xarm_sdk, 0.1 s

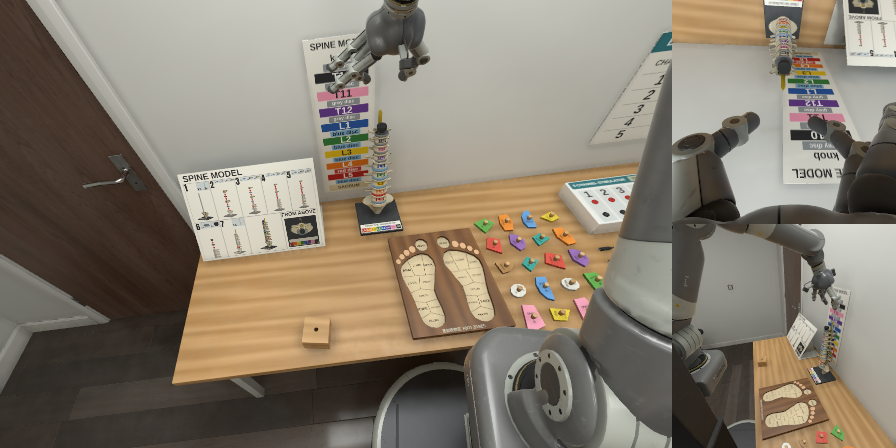R 319 -627 514, 13 -41 -90, 97 22 3, 64, tips 0 -45 170, 30 125 157, 0 42 172, -30 122 160. Base. Camera 310 97 858, 14 -62 -77, -99 -13 -8
arm.set_servo_cartesian([318.5, -627.2, 513.6, 177.8, 25.5, 101.8])
arm.set_gripper_position(356)
arm.move_thumb(0.0, -44.5, 170.1)
arm.move_index(30.3, 124.5, 157.0)
arm.move_middle(0.0, 42.5, 172.3)
arm.move_ring(-30.3, 121.8, 159.6)
base.move(0.0, 0.0, 0.0)

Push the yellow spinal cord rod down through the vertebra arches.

finish()
